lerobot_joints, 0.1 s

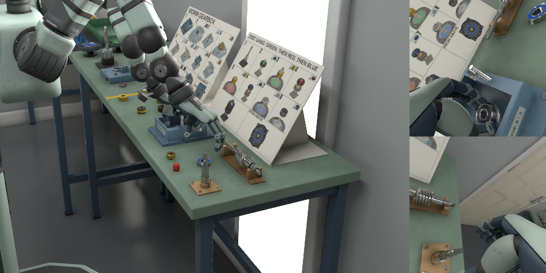R joints 146 2 -48 127 -17 10 12, 393 -472 129, -1 0 -100, 70 -71 -1, 70, tips 13 -2 105, 18 81 105, 3 81 105, -10 82 102. L joints 111 -17 59 92 52 18 -1, 450 -146 28, 0 0 -100, -93 36 0, 26, tips 13 -19 104, 20 -57 105, 5 -58 105, -9 -36 47. Torso joints 755. Base. Camera -105 -1570 695, 38 83 -42, 91 -41 1
{"right_j1.pos": 146.5, "right_j2.pos": 2.4, "right_j3.pos": -47.6, "right_j4.pos": 126.9, "right_j5.pos": -16.8, "right_j6.pos": 10.4, "right_j7.pos": 12.4, "right_grip.pos": 87, "right_thumb_x.pos": 12.6, "right_thumb_y.pos": -1.8, "right_thumb_z.pos": 104.5, "right_index_x.pos": 17.7, "right_index_y.pos": 80.8, "right_index_z.pos": 105.4, "right_middle_x.pos": 3.4, "right_middle_y.pos": 80.6, "right_middle_z.pos": 105.2, "right_ring_x.pos": -10.4, "right_ring_y.pos": 81.5, "right_ring_z.pos": 102.2, "left_j1.pos": 111.0, "left_j2.pos": -17.4, "left_j3.pos": 59.4, "left_j4.pos": 91.5, "left_j5.pos": 51.5, "left_j6.pos": 18.1, "left_j7.pos": -1.0, "left_grip.pos": 32, "left_thumb_x.pos": 12.7, "left_thumb_y.pos": -19.1, "left_thumb_z.pos": 104.1, "left_index_x.pos": 20.1, "left_index_y.pos": -57.4, "left_index_z.pos": 105.5, "left_middle_x.pos": 5.3, "left_middle_y.pos": -58.3, "left_middle_z.pos": 104.6, "left_ring_x.pos": -8.7, "left_ring_y.pos": -35.7, "left_ring_z.pos": 47.4, "t1.pos": 755.1, "forward.pos": 0.0, "left.pos": 0.0, "turn_left.pos": 0.0}

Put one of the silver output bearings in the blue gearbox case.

{"right_j1.pos": 146.4, "right_j2.pos": 2.4, "right_j3.pos": -47.5, "right_j4.pos": 126.7, "right_j5.pos": -16.8, "right_j6.pos": 10.3, "right_j7.pos": 12.4, "right_grip.pos": 87, "right_thumb_x.pos": 12.7, "right_thumb_y.pos": -2.0, "right_thumb_z.pos": 104.5, "right_index_x.pos": 17.6, "right_index_y.pos": 80.1, "right_index_z.pos": 105.0, "right_middle_x.pos": 3.4, "right_middle_y.pos": 80.5, "right_middle_z.pos": 105.2, "right_ring_x.pos": -10.5, "right_ring_y.pos": 81.3, "right_ring_z.pos": 102.3, "left_j1.pos": 110.8, "left_j2.pos": -17.4, "left_j3.pos": 59.3, "left_j4.pos": 91.3, "left_j5.pos": 51.4, "left_j6.pos": 18.1, "left_j7.pos": -1.2, "left_grip.pos": 34, "left_thumb_x.pos": 12.7, "left_thumb_y.pos": -18.5, "left_thumb_z.pos": 104.0, "left_index_x.pos": 19.9, "left_index_y.pos": -58.0, "left_index_z.pos": 106.1, "left_middle_x.pos": 5.3, "left_middle_y.pos": -59.0, "left_middle_z.pos": 105.3, "left_ring_x.pos": -8.7, "left_ring_y.pos": -35.7, "left_ring_z.pos": 47.3, "t1.pos": 755.0, "forward.pos": -0.2, "left.pos": 0.2, "turn_left.pos": 0.0}
